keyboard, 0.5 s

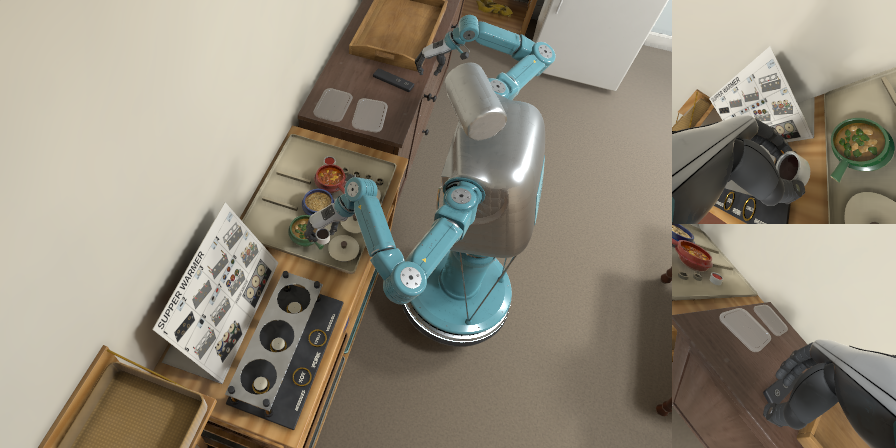R 389 1401 1660, 0 100 0, -98 0 18, 37, tips 15 21 124, 24 73 125, 7 73 125. L 0 1403 924, 0 100 1, 95 0 31, 37, tips 15 -19 124, 24 -71 126, 7 -72 125. Base. Camera 1579, 2 82 57, 100 -3 0

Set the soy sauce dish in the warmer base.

L> a16 r12 s119 q13 x15
